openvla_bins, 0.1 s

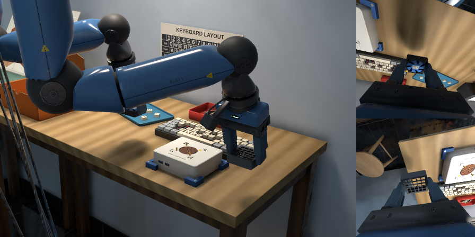R 142 70 908, 17 80 57, -79 -24 57, 58. L -119 -32 1159, 14 80 58, -83 -23 51, 49. Base. Camera 491, 3 -93 -36

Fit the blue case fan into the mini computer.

128 128 128 128 128 128 117 141 133 116 128 129 128 95 128 128 128
